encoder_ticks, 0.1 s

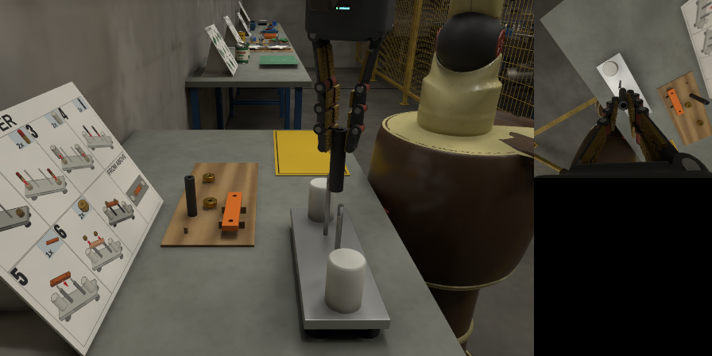R joints -31 3 26 95 -1 57 168, 478 266 252, -1 -2 -100, 68 -73 1, 18. Torso joints 258. Camera 731 699 410, -30 -86 -41, -94 33 0
1697,2077,2346,3130,2040,2695,3961,18,258

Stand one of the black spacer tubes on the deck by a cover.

1690,2080,2355,3135,2048,2679,3955,10,258
